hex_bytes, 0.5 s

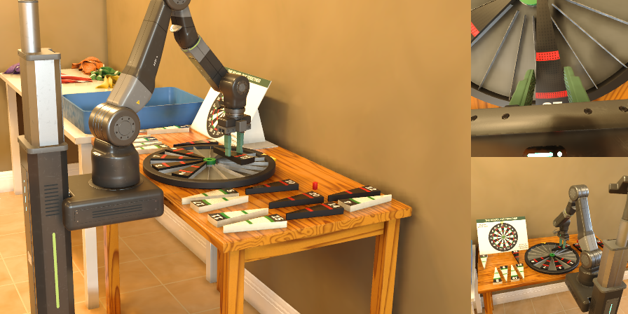R 6 614 2210, 0 100 1, 75 0 66, 40. Base. Camera 700, 1 28 96, 100 -2 0

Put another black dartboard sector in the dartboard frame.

7127C1918810800729BA1800800800
